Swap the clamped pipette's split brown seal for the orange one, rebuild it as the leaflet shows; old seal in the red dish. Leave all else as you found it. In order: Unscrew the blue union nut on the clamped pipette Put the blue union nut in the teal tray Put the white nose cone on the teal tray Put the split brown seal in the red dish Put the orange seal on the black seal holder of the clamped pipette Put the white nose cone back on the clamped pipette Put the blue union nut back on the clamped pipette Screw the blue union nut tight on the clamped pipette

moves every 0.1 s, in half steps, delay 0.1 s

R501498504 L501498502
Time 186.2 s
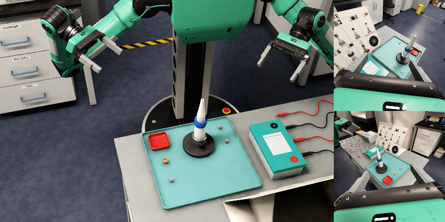C546 R455714505580540454455488412110e399771575 L585726505444549434425503566110e671766574

R501494502 L501494502
R501482502e499484498 L501484504e500486500
R501468504e500468500 L501470504e499472504
R501456504e500458500 L501456504e500460500
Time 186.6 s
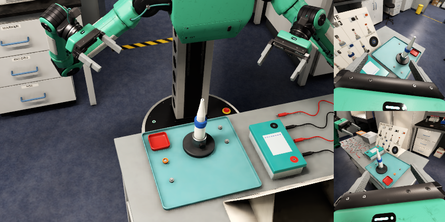C546 R455711505580540454455488411110e399770575 L585723505444549434425503566110e671765573

R501448504e496450495 L501448504e500454494
R503448501e494450496 L503450501e500454494
R503456501e497458499 L503456501e499460498
R501460504e500462500 L501460502e500462500
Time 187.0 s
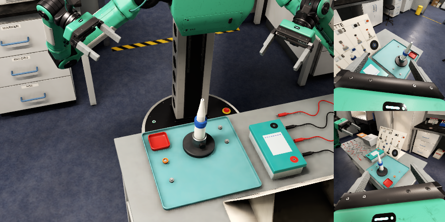C546 R455700505580540454455488412110e398759574 L585713505444549434425503566110e671755572

R501460504e500462500 L501460502e500462500
R501462504e501464502 L501462504e499464503
R501460504e500460500 L501460504e498462501
R501456504e499458498 L501458504e500460500
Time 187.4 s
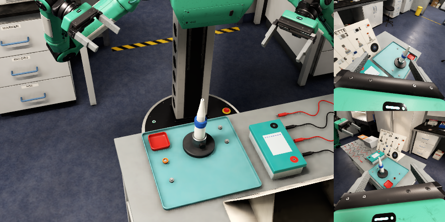C546 R455692505580540454455488411110e398751574 L585704505444549434425503566110e671746572

R501458504e499460498 L501458502e500462500
R501466502e503466501 L501466502e499466504
R501478502e506476504 L501478502e500476511
hold
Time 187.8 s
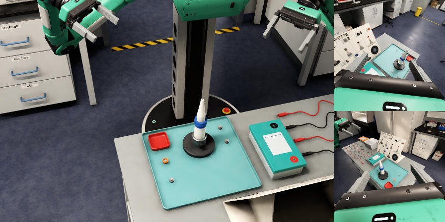C546 R455684505580540454455488411110e398742574 L585696505444549434425503566110e671737572

L503498503
hold
hold
hold
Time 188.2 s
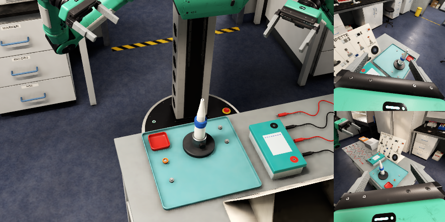C546 R455684505580540454455488411110e399742575 L585696505444549434425503566110e671736574

R503496503
R505498502
R511502500504500501500e502500493
R520508497509500501500e503500486
R530512493511500500500e506500481
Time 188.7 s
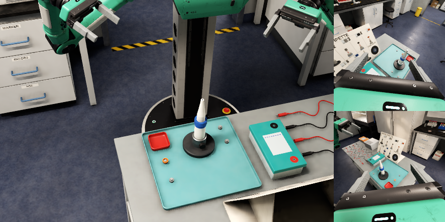C546 R456684505580540455455490411110e399741574 L585696505444549434425503566110e671736574

R535514491513500500500e508500476
R542516491515500501500e509498471
R550520490518502504500e511496466
R559524491521502505500e513496461
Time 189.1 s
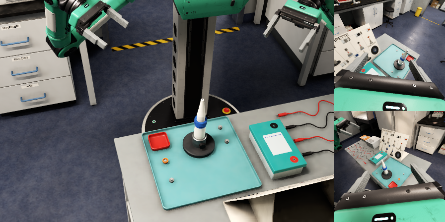C546 R463688502580545459455499411110e401741569 L585696505444549434425503566110e671736573

R565526491521502505500e517496458
R567526492522504507500e517494453
R571526497522504509500e518490451
R575528500523506511500e519484446
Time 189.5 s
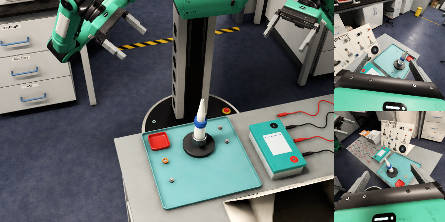C546 R477694499577555466453511412110e404740560 L585696505444549434425503566110e671736574

R575530502523508511500e521484448
R575532507522510513500e521482448
R574530511518510515500
R569530513516512515500
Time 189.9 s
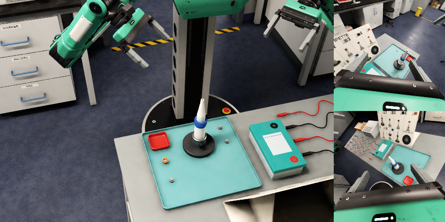C546 R494701499569567473447522418110e409736548 L586696505444549434425503566110e671736574

R563532515515514518500e523470447
R559532517511516519500e521464448
R552530519509516518500e521462452
R545530520506516517500e520462456
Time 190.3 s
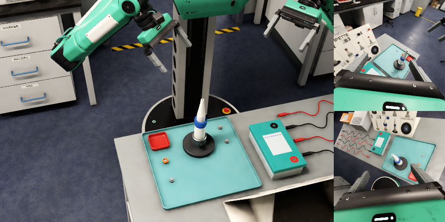C546 R510709503555579474434522428110e415727534 L586696505444549434425503566110e671736574

R537530519504518516500e520462461
R530528517502518516500e516460462
R523526517501518515500e519458465
R518524515498518513500e514460469
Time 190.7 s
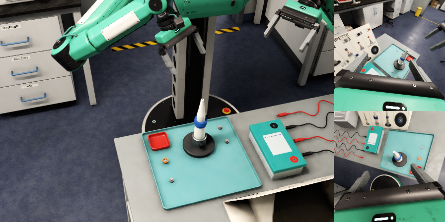C546 R517716506542586470424516437110e417721527 L586696505444549434425503566110e671736574

R513522512496516512500e512462474
R509518512495514510500e511464479
R503516509496514508500e511468483
R501514508496514508500e505472483
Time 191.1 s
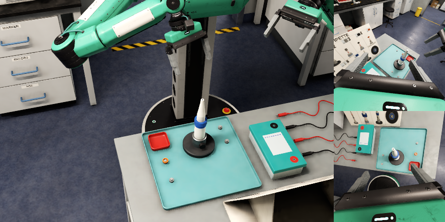C546 R521721508528588463414506449110e421710520 L586696505444549434425503566110e671736574

R500512506496510506500e509476488 L499498503
R499508504496508506500e505482490
R498506505497506503500e504486494
R498504505499504503500
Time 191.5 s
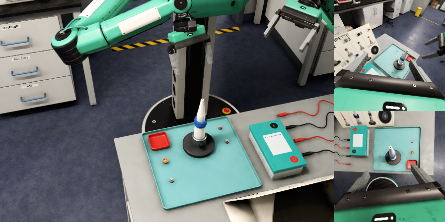C546 R521724509522588459411501455110e422706518 L586696505444549434425503566110e671736574

R499500503
hold
hold
hold
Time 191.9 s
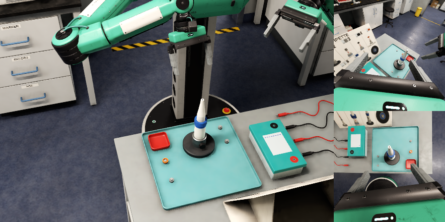C546 R521725509520589458410500457110e423705518 L586696505444549434425503566110e671736573

hold
hold
R499498504
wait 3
R504512499497512499500e509500495
R511528494497526499500e524498485
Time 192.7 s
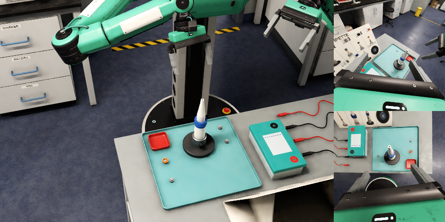C546 R521725509520588458409500458110e423705517 L586696505444549434425503566110e671736573

R524548489497542499500e548492470
R534564483498558501500e573482454
R537566480500564500500e583476453
R534564477500566500500e587470458
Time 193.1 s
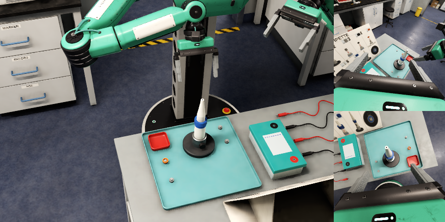C546 R525735507507588453401500487110e433703511 L585696505444549434425503566110e671736574

R527560475499566498500e577470466
R522556473499566498500e573466471
R515550471499566498500e568464477
R509544471500566500500e561462482
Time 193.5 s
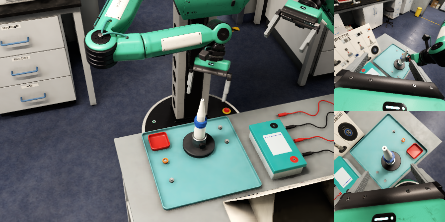C546 R532750500483588455407501537110e451697503 L586696505444549434425503566110e671736573

R504536475501566497500e549478488
R501528478499562498500e540488492
R498516484499546498500e526486495
R499508492499530498500e514492497
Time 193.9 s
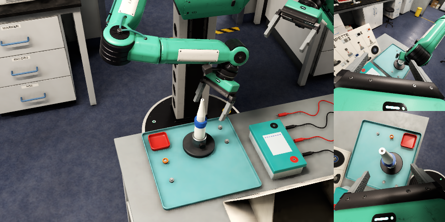C546 R534759494464588469437501577110e462691500 L586696505444549434425503566110e671736573

R497502499500516500500
hold
hold
hold
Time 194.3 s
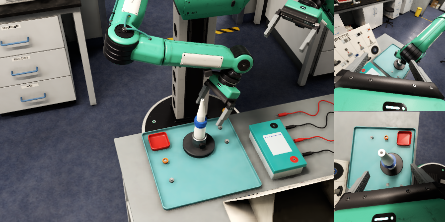C546 R533760493460588475449501586110e464690499 L586696505444549434425503566110e671736573

R492506496500500500487
R485512493500500500461
R475518490502498499500
R470520488502496499480
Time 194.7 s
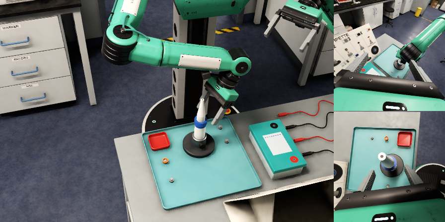C546 R532762491460588475448501586071e463691500 L586696505444549434425503566110e671736573

R472518489
R481514494500500500475
R490506497
hold
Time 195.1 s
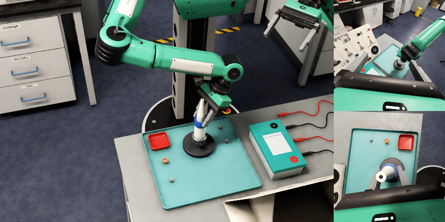C546 R527765489460588475447500585041e458692501 L586696505444549434425503566110e671736573

hold
R496502499500498500500
R497502499500488500500
R497502499500476500500
R497504499500460500500
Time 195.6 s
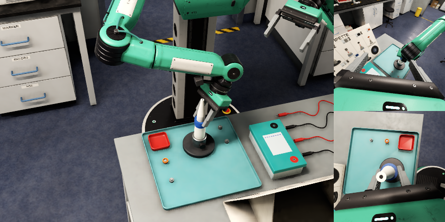C546 R527765489461588474445500583041e458692501 L586696505444549434425503566110e671736573

R499504498500446500500
R499504496500434500500e464478507
R499504496500422500500
R501504497500410500500e442474517
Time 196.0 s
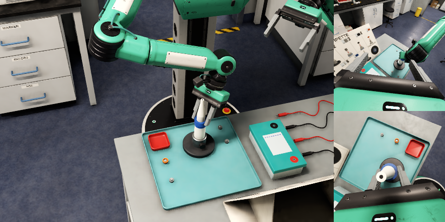C546 R527765489474588461417500556041e452688502 L586696505444549434425503566110e671736573

R501504497499400498500
R501504497499396498500e420470531
R504504499500398500500
R504504501500398500500e434472535
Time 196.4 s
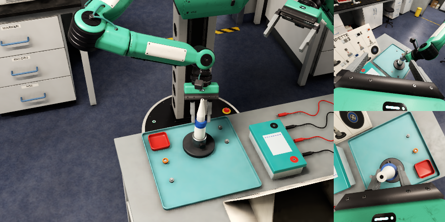C546 R528765489507588454401500486041e437682507 L586696505444549434425503566110e671736574

R503504501499398498500e444464533
R503504501500410500500
R503504503500422500500e501444508
R503504503500430500500e519434499
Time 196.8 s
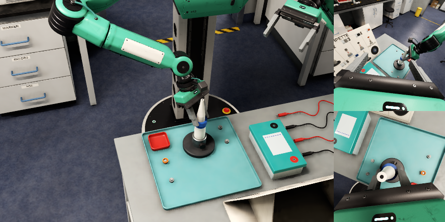C546 R528765490536588470437500422041e425674514 L585696505444549434425503566110e671736574

R503504503500436500500
R503504503498444501500e508494497
R503504503498446501500e485542501
R501504504500442500500e474578503
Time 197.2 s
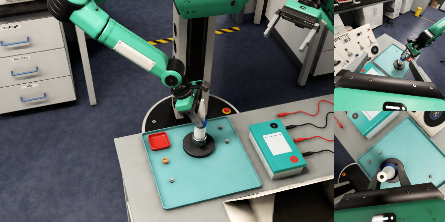C546 R528765490546588493486500401041e426668515 L586696505444549434425503566110e671736573

R501504504500432500500e477596502
R499504504498424501500e495592493
R499504504498414501500
R500504506498404501500
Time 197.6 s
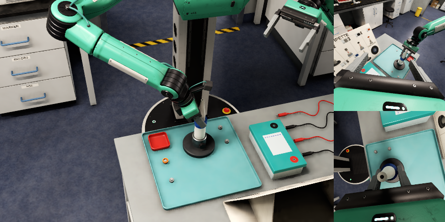C546 R528765490544588515531500405041e422682515 L586696505444549434425503566110e671736573

R498504507498398501500
R498504505498396501500
R496504506498396501500e586504460
R496504506500396500500 Le499504496
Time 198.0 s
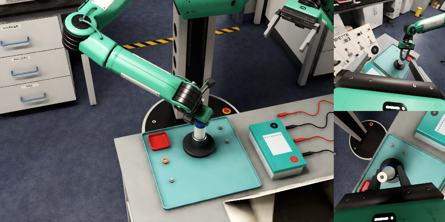C546 R528765491522588541588500452041e435688508 L586696505444549434425503566110e671736574

R495504504500394500500
R495504504497394499500
R494504502500406500500
R494504502500420500500e553484487
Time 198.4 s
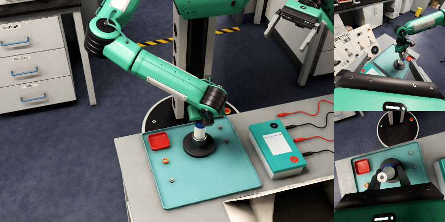C546 R527765491486588544596500530041e452686502 L586696505444549434425503566110e671736573

R494504502500440500500
R496504501500460500514
R497504503500478500500
hold
